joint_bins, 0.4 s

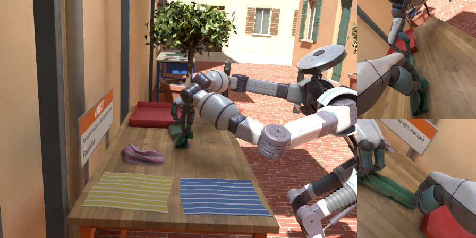R joints 128 38 -84 95 64 -69 48, 883 -82 931, 4 0 -100, 97 22 4, 0, tips 21 53 151, 29 70 154, 6 65 152. L joints 114 38 -61 83 99 -78 -36, 842 115 926, 1 -3 -100, -22 98 -3, 0, tips 22 -52 151, 31 -69 154, 6 -66 152. Torso joints 271. Base. Camera 881 1900 1459, 0 -97 -26, -100 -2 4

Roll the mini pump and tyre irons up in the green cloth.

127 129 128 130 127 128 129 0 128 128 128 128 128 128 128 128 128 127 129 128 131 128 129 129 0 128 128 128 128 128 128 128 128 128 128 128 128 128
